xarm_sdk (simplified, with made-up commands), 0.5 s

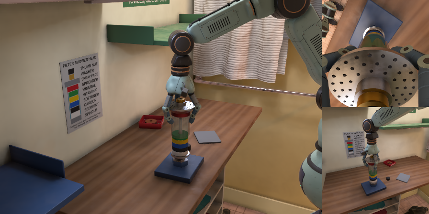R 434 261 198, 0 1 -100, 100 7 0, 58, tips 0 -41 146, 31 17 146, -32 17 146. Base. Camera 8 1182 599, 45 -83 -34, -88 -47 -1
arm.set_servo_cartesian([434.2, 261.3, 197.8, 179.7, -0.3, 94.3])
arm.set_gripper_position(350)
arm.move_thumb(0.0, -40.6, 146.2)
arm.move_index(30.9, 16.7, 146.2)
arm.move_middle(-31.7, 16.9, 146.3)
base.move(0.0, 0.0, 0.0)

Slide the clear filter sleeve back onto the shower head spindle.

arm.set_servo_cartesian([433.9, 262.4, 188.9, 179.7, -0.3, 116.1])
arm.set_gripper_position(258)
arm.move_thumb(0.0, -30.6, 144.2)
arm.move_index(20.9, 9.8, 143.1)
arm.move_middle(-20.7, 9.8, 143.1)
base.move(0.1, 0.0, 0.0)
